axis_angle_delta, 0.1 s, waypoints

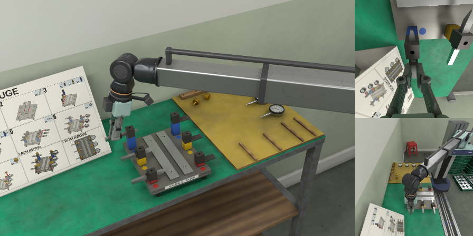R 845 -645 119, 26 0 -97, 2 100 0, 9. Base. Camera 1103 341 926, -35 -72 -60, -89 45 -3

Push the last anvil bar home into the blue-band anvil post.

position: -1.3 0.0 0.0; rotation: -0.11 -0.86 -0.50 0.1; gripper: 0.0
base: 0.0 0.0 0.0
